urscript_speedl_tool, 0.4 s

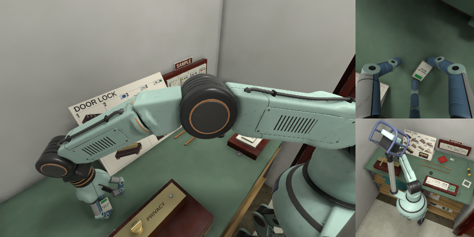R -262 524 266, 10 99 9, -78 13 -62, 63, tips 0 -40 147, 34 20 147, -34 20 147. Base. Camera 547, -4 60 80, 100 6 0

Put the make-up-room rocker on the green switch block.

speedl(in_tool([0.000, 0.002, 0.013, 0.00, 0.00, 0.00]), a=5)
rq_move(167)
set_thumb([0.000, 0.007, -0.003])
set_index([-0.008, -0.004, -0.003])
set_middle([0.008, -0.007, -0.002])
set_base([0.000, 0.000, 0.000])
